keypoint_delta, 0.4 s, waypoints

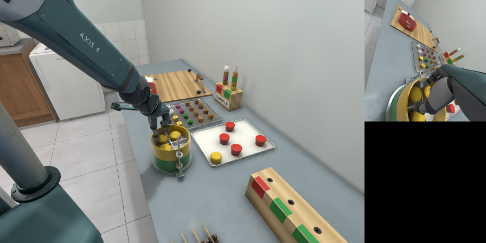R -80 415 513, 5 100 -8, 39 5 92, 29, tips 15 16 125, 15 77 125, 7 44 74. Base. Camera 1382, -1 58 81, 100 2 0

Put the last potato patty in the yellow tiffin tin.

R576471490501500493512500498t500499500i500501500m500500499 B500500500
